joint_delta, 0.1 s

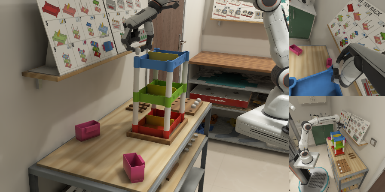R joints -40 16 77 5 63 -53, 514 495 398, 1 3 -100, 37 93 3, 10, tips 24 44 154, 26 86 156, 9 64 89, -14 61 79, -32 59 72. Torso joints 520. Base. Camera -497 1471 667, 66 -68 -31, -71 -71 3

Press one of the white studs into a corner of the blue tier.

R501496510509489497490t502520491i502481490m500500500r500500499l501500500 B500500500
